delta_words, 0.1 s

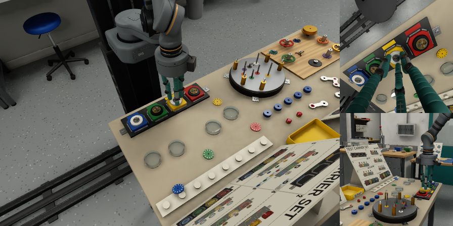R -25 575 545, 0 100 1, 75 -1 66, 30. Base. Camera 616, -6 77 64, 100 8 0

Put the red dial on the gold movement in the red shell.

R right 2 up 12 near 2 B500500500
